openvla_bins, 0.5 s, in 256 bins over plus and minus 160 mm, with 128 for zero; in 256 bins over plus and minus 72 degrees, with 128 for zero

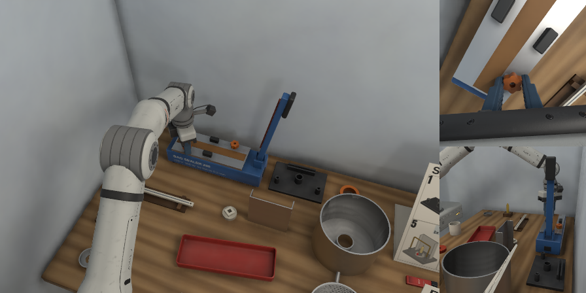R -108 2 1262, 1 64 77, 34 72 -60, 26. Camera 1062, -1 -64 -77

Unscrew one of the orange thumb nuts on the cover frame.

128 128 128 126 65 52 0
